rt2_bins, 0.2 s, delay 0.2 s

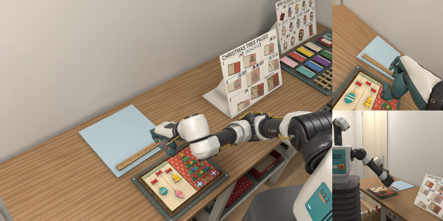R 338 -411 152, 0 0 -100, 50 -87 0, 28, tips 16 17 106, 16 77 108, 6 44 75, -10 40 66, -21 38 59. Base. Camera 530 229 1008, -20 -68 -71, -98 19 9

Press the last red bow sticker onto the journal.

0 128 129 128 128 128 128 179 128 128 128 128 128 128 128 128 128 128 128 128 128 128 128 128 128 128
